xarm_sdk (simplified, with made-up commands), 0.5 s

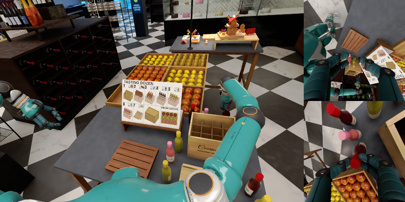R 571 -617 219, 19 -28 -94, -55 76 -33, 18, tips 0 -16 144, 12 18 146, -12 20 147. L 436 315 427, 1 -49 -87, 100 1 1, 26, tips 0 22 146, 12 -21 147, -12 -21 147. Base. Camera -132 -125 902, 79 -2 -61, -11 -99 -11
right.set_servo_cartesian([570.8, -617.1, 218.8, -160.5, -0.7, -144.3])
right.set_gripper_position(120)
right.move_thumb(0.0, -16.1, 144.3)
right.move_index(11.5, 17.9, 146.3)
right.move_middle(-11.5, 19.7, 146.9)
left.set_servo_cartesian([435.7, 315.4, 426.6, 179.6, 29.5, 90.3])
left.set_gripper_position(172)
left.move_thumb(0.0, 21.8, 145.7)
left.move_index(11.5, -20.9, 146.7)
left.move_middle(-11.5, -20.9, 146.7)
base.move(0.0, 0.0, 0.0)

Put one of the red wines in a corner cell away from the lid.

right.set_servo_cartesian([562.0, -611.9, 327.0, -161.0, -0.7, -145.6])
right.set_gripper_position(21)
right.move_thumb(0.0, 7.4, 132.6)
right.move_index(11.5, -3.0, 137.3)
right.move_middle(-11.5, -4.2, 136.9)
left.set_servo_cartesian([435.4, 315.9, 426.6, 179.5, 29.6, 90.3])
left.set_gripper_position(175)
left.move_thumb(0.0, 21.7, 145.8)
left.move_index(11.5, -21.3, 146.9)
left.move_middle(-11.5, -21.3, 146.8)
base.move(-0.1, 0.0, 0.0)
